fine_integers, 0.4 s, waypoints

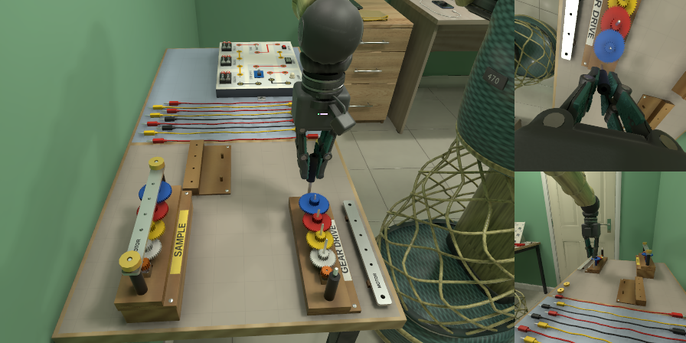R 634 122 111, 1 1 -100, 99 -13 0, 15. Camera 817 576 499, -14 -75 -65, -98 18 1
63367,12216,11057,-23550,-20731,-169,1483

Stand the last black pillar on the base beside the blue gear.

63366,12193,6857,-23522,-20777,-81,0
